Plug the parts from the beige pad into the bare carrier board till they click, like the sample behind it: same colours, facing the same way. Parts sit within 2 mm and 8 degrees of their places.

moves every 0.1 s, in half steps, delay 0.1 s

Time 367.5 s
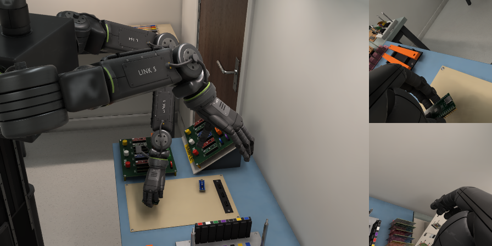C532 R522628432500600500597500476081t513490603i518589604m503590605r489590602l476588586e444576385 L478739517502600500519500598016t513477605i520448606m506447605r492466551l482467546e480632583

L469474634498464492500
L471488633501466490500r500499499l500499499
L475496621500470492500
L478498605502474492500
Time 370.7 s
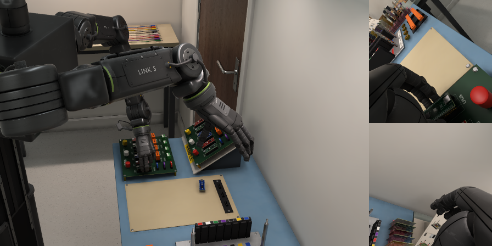C532 R522628432500600500597500476081t513490603i518589604m503590605r489590602l476588586e444576385 L470744561510600499479503598021t512479605i520446606m506445605r492465550l482466545e440634608

Li500495500m500496500r500500501l500500501
Lt500501500r500500502
Ll500500502
Ll500500502
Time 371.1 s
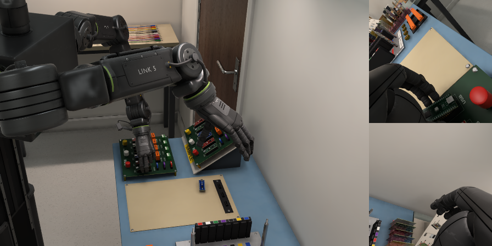C532 R522628432500600500597500476081t513490603i518589604m503590605r489590602l476588586e444576385 L469744561510600499479503598027t512481605i520441606m506441605r492465551l482466546e440634608

Lr500500502l500500502
hold
L498494498l500500501
L498488498r500500502l500500501
L498478498500492500500
L498472500500478500500r500501502l501501502
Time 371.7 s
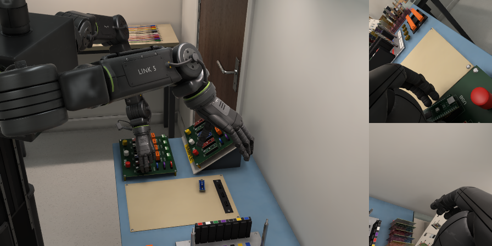C532 R522628432500600500597500476081t513490603i518589604m503590605r489590602l476588586e444576385 L470743561510599499479503598027t512481605i520441606m506441605r492465553l482466548e440634608

L498472498498460502500
L498480496498442504500
L498486496500428504500
L498490500500416506500
